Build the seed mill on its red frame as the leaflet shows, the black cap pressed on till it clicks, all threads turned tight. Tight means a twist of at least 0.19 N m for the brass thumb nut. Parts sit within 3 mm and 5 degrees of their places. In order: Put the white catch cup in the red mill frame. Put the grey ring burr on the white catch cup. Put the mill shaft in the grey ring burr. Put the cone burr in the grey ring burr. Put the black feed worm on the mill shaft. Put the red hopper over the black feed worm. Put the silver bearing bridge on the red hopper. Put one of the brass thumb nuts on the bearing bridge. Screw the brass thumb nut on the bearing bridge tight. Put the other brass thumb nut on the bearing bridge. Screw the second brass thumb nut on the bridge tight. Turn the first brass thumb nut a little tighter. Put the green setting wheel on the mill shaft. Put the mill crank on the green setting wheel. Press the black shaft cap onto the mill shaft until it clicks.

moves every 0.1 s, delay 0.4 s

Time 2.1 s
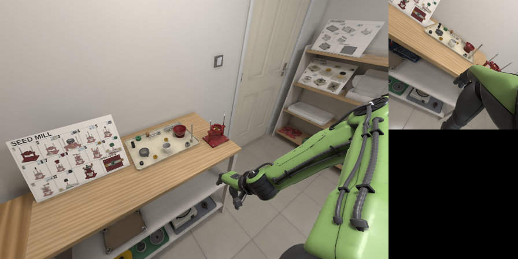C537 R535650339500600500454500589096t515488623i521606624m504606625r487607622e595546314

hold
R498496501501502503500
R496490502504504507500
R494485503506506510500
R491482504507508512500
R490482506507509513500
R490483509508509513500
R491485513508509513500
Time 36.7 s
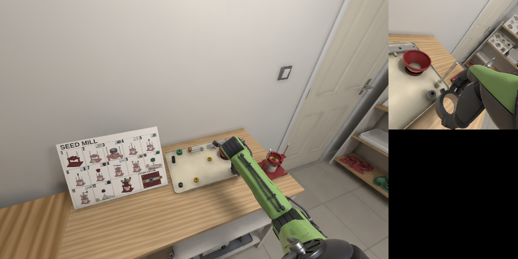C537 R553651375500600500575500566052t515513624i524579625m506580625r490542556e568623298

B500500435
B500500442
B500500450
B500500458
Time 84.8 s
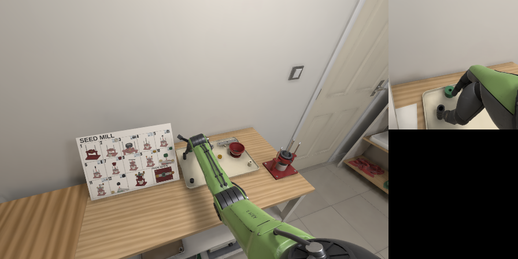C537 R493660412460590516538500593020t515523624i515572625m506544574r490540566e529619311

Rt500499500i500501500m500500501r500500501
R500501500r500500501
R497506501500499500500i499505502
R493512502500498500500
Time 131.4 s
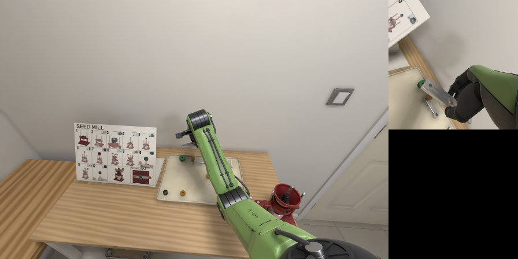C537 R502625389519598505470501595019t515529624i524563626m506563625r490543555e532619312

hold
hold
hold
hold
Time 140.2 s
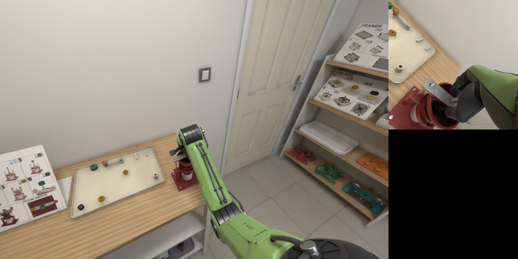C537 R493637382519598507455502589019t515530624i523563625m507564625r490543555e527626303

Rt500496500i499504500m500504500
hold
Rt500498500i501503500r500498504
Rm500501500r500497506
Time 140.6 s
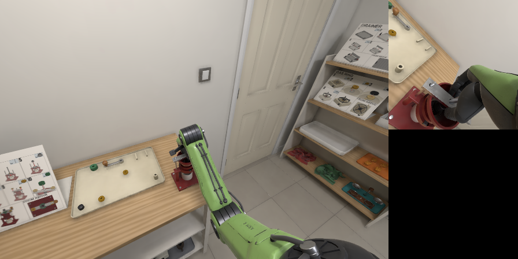C537 R493637382519598507455502589023t515527624i523565626m507565625r490543555e527626303

Rr500498508
R500499500
R499494499500499500500r500500504
R497487499r500500503
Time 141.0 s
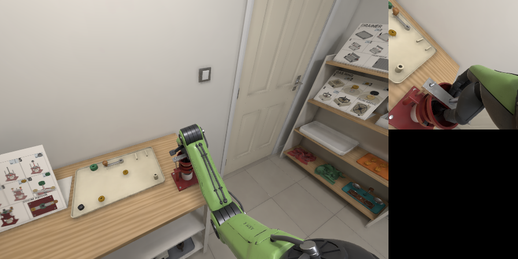C537 R493637382519598507455502589030t515524624i523569626m507569625r490542557e527626303

R496483499500499500500
R496482499500499500500
R496481498500499500500
R497482498500499500500
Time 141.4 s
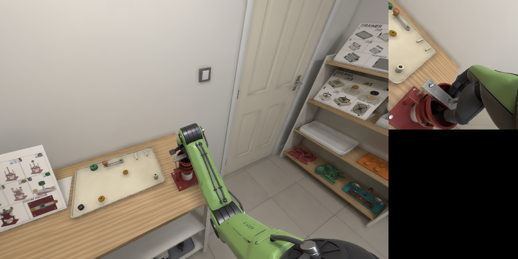C537 R493636382519598507454502589031t515524624i524570626m507569625r490540564e526626303

R498488499500499500500
hold
hold
hold
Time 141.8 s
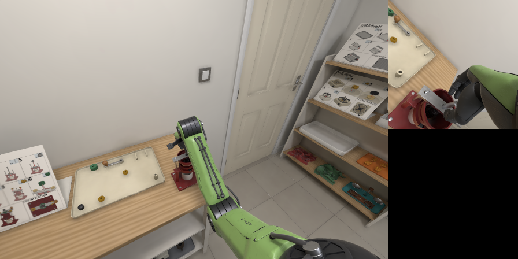C537 R491628381519598508453502588031t515524624i524570626m507569625r490540566e524623306

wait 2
Rt500496501i500506501m499497498
Rt500485502i498517502m498483486
Rt500473501i496527501m499477470
Rt500470498i493528497m500480460
Rt500478497i494519496m501491465
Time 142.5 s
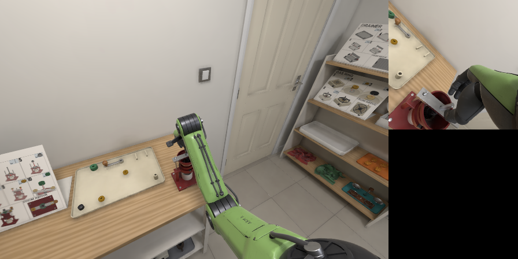C537 R491626381519598508452502588031t515524624i524570626m507569625r490540566e523622307

Ri495509497m501497479
hold
hold
Rt500499500m500500499
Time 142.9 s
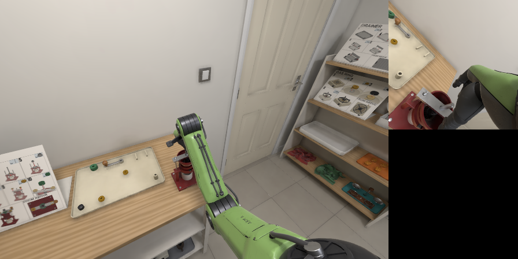C537 R491626381519598508452502588062t515495625i518599626m506545589r490540566e523622307

hold
hold
B500500506
B500500517
B500500531
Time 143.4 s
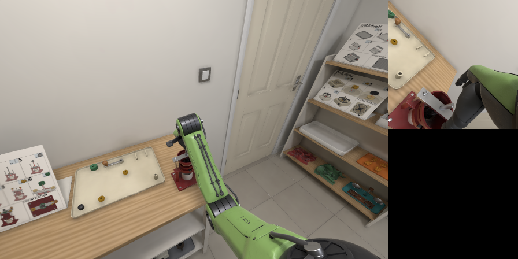C537 R491626381519598508452502588071t515488623i515605624m506543575r490540566e523622307

R498500500 B500500543
B500500553
R498500500 B500500562
B500500570
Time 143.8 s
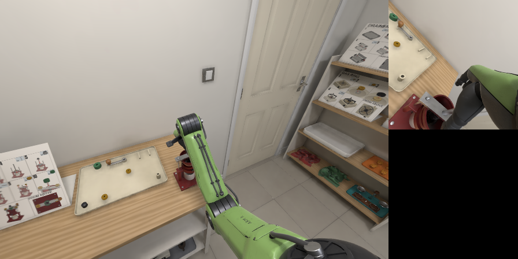C537 R491626381519598508452502588072t515488623i515605624m506543575r490540566e524622307

B500500575
B500500576
B500500576
B500500574
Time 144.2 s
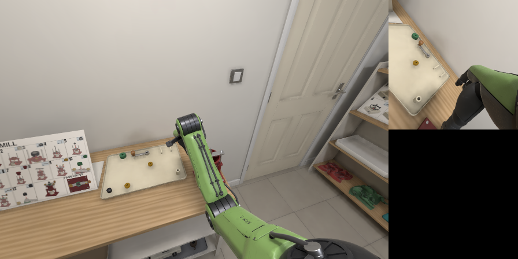C537 R490626381519598508452502588072t515488623i515605624m506543575r490540566e525622307

B500500570
B499500563
B499500554
B500500544
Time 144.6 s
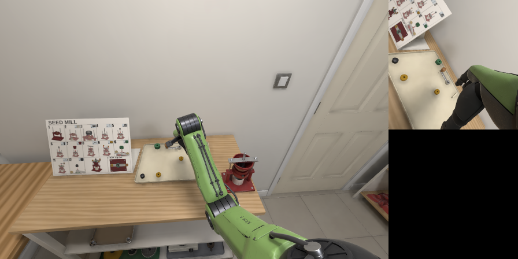C537 R490626381519598508452502588072t515488623i515605624m506543575r490540566e526622306

B500500532
R501500500 B500500519
hold
hold
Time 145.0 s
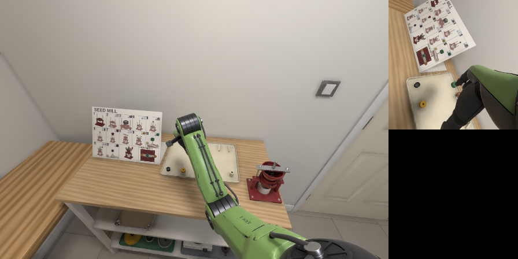C537 R490626381519598508452502588072t515488623i515605624m506543575r490540566e525622307

hold
R500500500
hold
hold
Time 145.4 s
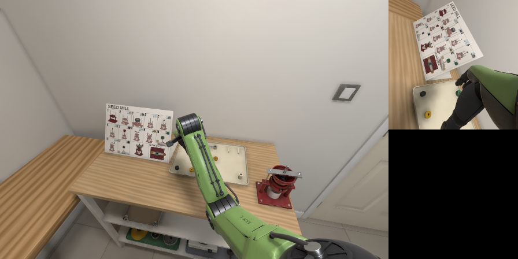C537 R491626381519598508452502588072t515488623i515605624m506543575r490540566e523622307

R506509511499506501500t500507501i500494501
R514518522499511503500t500513501i500488501
R520524528499515504500t500514501i500488501
R523527529499516504500t500511501i500492500
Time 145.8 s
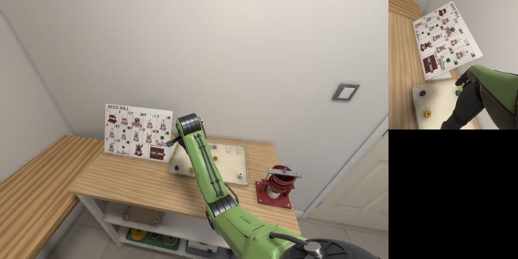C537 R491626381519598508452502588072t515488623i515605624m506543575r490540566e523622307

R526527529499517504500i500491499
R529527527500517504500t500503498i500490499
R532527525501517504500t500508499i500490499
R534526524501517504500t500510500i500488500
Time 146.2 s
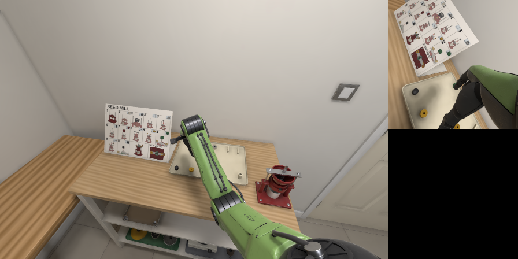C537 R497634390516599503468502595052t515501626i515592626m506543575r490540566e527621309

R536525522501516504500t500511500i500495501
R537525519502516504500t500511500i500495500
R536524516502515504500t500501500
R533522513501513503500t501505499i501489498m500500498r500500498
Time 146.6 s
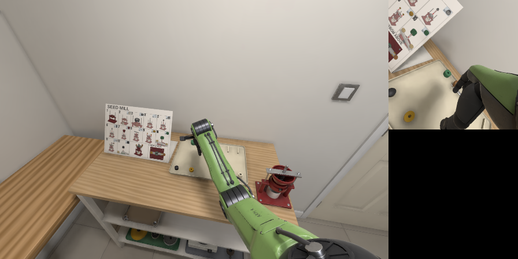C537 R509646401510600499492502600039t515508624i515581625m506543575r490540566e534618312

R528521510501510503500t500502500i500498500m500501500r500500501
R523521506502508502500t500507499i500495499m500500499r500500499
R516519503t500501500i500504501m500500501r500500501
R510517501501502501500
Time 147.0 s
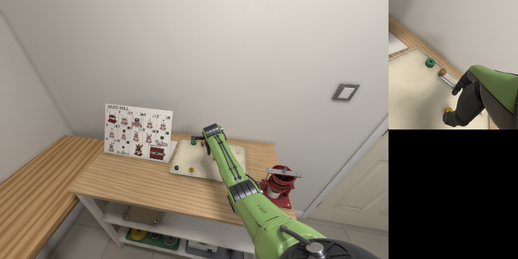C537 R524657410503600498515501599027t515517625i515574625m506543574r490540566e540616315

R505510500i500503501
hold
hold
hold
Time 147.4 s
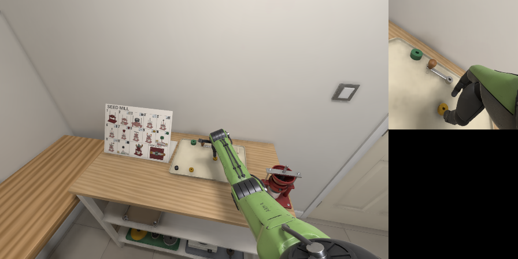C537 R532666412500600500525500597021t515522624i515571625m506543574r490540566e543614316

R500507500500499500500
R499514500500498500500
R498517500499498500500
R499515500499498500500
R499512500
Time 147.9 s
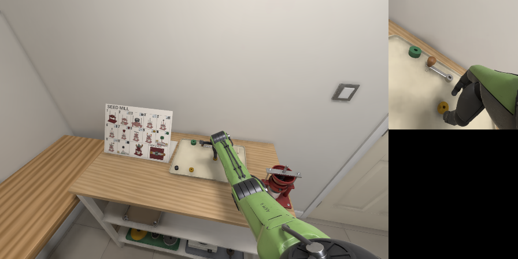C537 R533667412500600500526500597023t515521624i515573626m506543574r490540566e543614316

R499508500501499500500
R500504500
R500502499500500500500
R500500500
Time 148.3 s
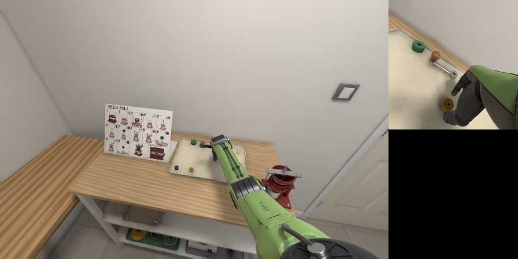C537 R533674412500600499523501597023t515521624i515573626m506543574r490540566e542614317

hold
Rt500504500i500496500
Rt500505500i500495500
Ri500495500
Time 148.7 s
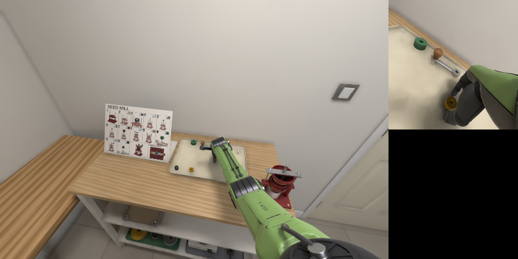C537 R532676412500600500522500598023t515521624i515573626m506543574r490540566e541614317

Rt500504500i500495500
Rt500503500i500495500
Rt500503500i500495500
Rt500503500i500494500
Rt500504500i500496500
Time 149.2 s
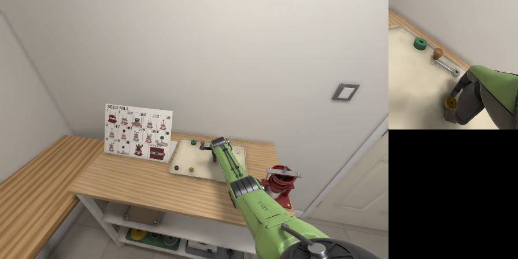C537 R533676412500600500522500598017t515525624i516569626m506543574r490540566e541613317

Rt500501500i500496499
Rt500506498i501492497m500500499r500500499
Rt501512496i502487495m500500497r500500497
Rt501515496i502486496
